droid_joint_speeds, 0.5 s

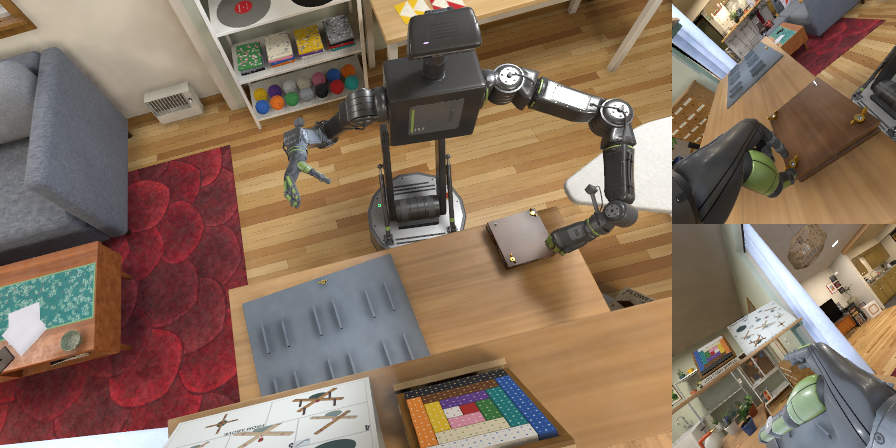R joints -24 26 72 142 86 -48 57, 315 -396 1212, 79 61 -8, 60 -73 32, 96, tips 15 -12 123, 21 106 124, 4 106 125, -13 107 122, -28 104 102. L joints 76 64 -85 78 121 -70 -76, 480 336 929, 0 1 -100, -14 99 1, 8, tips 16 -31 124, 15 -64 125, 6 -43 71, -10 -41 62, -22 -40 57. Torso joints 446. Base. Camera 893 -239 2226, -41 -9 -91, 9 99 -14

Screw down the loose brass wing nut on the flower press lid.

[0.00, 0.00, 0.00, 0.00, 0.00, 0.00, 0.01, 0.00, 0.000, 0.000, 0.000, 0.000, 0.000, 0.000, 0.000, 0.000, 0.000, 0.000, 0.000, 0.000, 0.000, 0.000, 0.000, 0.08, 0.36, -0.20, 0.77, -1.09, 0.83, 2.22, 0.90, 0.000, 0.002, 0.000, 0.001, 0.003, 0.000, 0.000, 0.000, 0.004, 0.000, -0.001, 0.006, 0.001, 0.000, 0.005, -0.001, 0.000, 0.000, 0.000]
